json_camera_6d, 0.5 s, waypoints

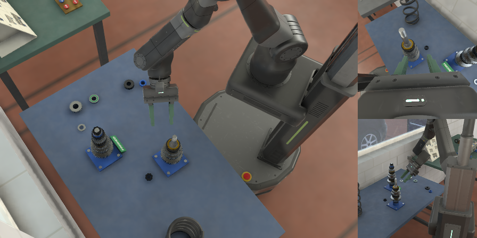R -56 7 1306, 3 93 36, -99 8 -11, 50. Base. Camera 1397, 7 -41 -91
{"arm": {"position": [-0.056, 0.007, 1.306], "rotation": [0.133, 0.354, -0.926, -0.991, 0.077, -0.112], "gripper": 0.050}, "base": [0.000, 0.000, 0.000]}

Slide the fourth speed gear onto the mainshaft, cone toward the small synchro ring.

{"arm": {"position": [-0.229, -0.047, 1.359], "rotation": [0.073, 0.363, -0.929, -0.997, -0.002, -0.079], "gripper": 0.059}, "base": [0.000, 0.000, 0.000]}
